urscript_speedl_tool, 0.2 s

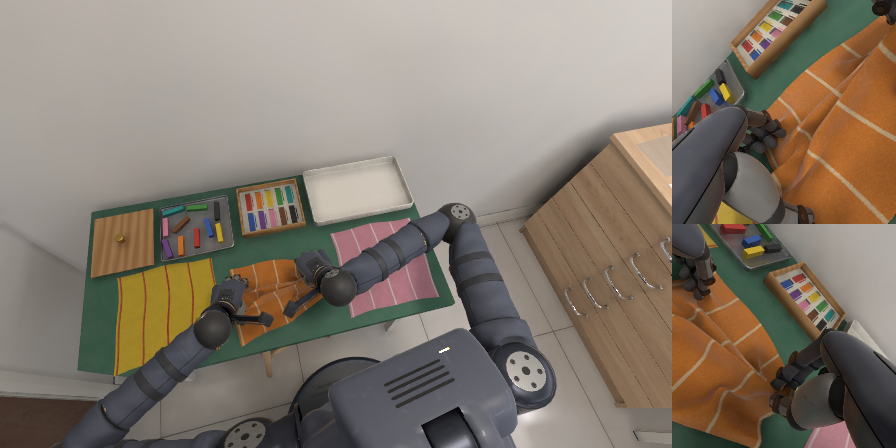R -42 864 304, -1 100 3, -53 -3 85, 2, tips 15 38 124, 21 54 126, 4 57 125, -13 50 121, -28 52 109. L -212 909 250, 0 100 0, 7 0 -100, 78, tips 16 1 124, 21 -95 125, 4 -89 125, -13 -92 122, -27 -90 109. Base. Camera 924, 3 88 47, 100 -3 0

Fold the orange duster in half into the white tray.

speedl(in_tool([0.000, 0.000, 0.000, 0.00, 0.00, 0.00]), a=5) # right
rq_move(253) # right
set_thumb([0.000, 0.000, 0.000]) # right
set_index([0.000, 0.000, 0.000]) # right
set_middle([0.000, 0.000, 0.000]) # right
set_ring([0.000, 0.000, 0.000]) # right
set_little([0.000, 0.000, 0.000]) # right
speedl(in_tool([0.000, -0.007, 0.000, 0.00, 0.00, 0.00]), a=5) # left
rq_move(8) # left
set_thumb([0.001, 0.017, -0.001]) # left
set_index([0.000, 0.010, 0.005]) # left
set_middle([0.000, -0.029, -0.005]) # left
set_ring([0.000, -0.013, 0.000]) # left
set_little([0.000, -0.011, -0.007]) # left
set_base([0.000, 0.000, 0.00])
